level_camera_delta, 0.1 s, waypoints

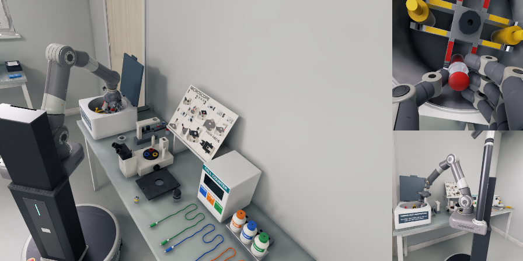R -494 891 1468, -11 98 17, 67 -5 74, 26, tips 0 -24 176, 30 19 177, 0 25 179, -30 18 177. Base. Camera 1844, 7 56 83, 99 -12 0

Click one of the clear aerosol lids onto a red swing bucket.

R497503503496500498485t500506498i500499500m500489497r500499500
